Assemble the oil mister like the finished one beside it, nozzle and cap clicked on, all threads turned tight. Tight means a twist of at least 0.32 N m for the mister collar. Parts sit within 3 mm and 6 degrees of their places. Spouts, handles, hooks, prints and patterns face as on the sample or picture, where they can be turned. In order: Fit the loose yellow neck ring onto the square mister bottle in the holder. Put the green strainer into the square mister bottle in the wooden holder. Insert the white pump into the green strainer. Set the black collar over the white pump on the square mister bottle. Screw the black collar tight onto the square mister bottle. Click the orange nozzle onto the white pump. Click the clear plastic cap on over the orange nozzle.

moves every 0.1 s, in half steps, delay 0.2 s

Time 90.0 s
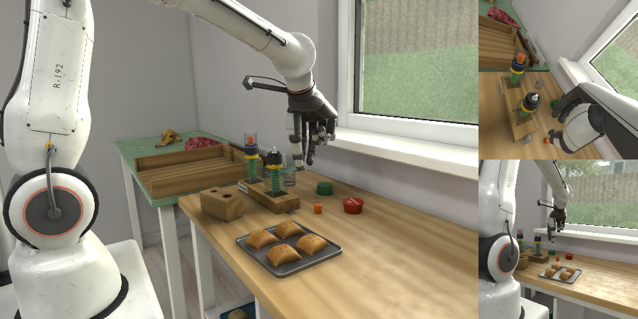C514 R539559461498600500550501586027t521542677i534591678m509590678r486557594l470555585e447455381

R516558483500518496500l500500502
R509534489500510496500
R500516494
hold
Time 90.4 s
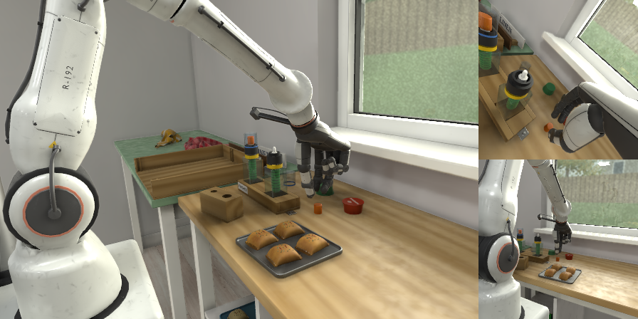C514 R545574456498600501569501573024t521545676i533590678m509589678r486557594l470555585e451456384

hold
hold
hold
hold
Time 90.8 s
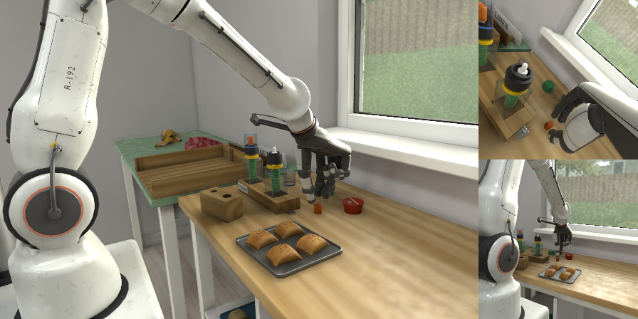C514 R545578455500600501571500570026t521543677i533590678m509590678r486557594l469555585e452457384

hold
hold
hold
R500498500
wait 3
R499500497500488500500
R502500496498472499500
